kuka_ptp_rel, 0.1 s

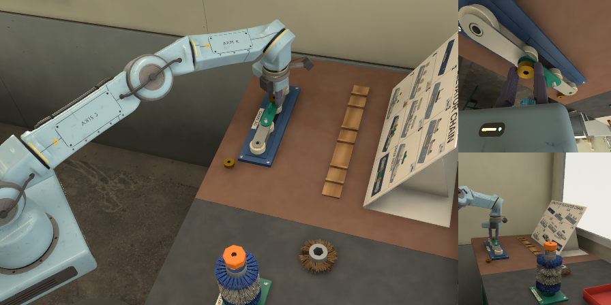R joints -14 78 -40 31 -113 -93 15, 780 59 67, 0 -1 -100, 11 -99 1, 26. Torso joints 582. Base. Camera 245 -832 1056, 26 61 -75, 87 -49 -10

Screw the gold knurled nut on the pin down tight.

PTP_REL {A1 -1.24, A2 -0.48, A3 -2.30, A4 2.44, A5 2.04, A6 0.64, A7 9.98}
GRIP(0.4)
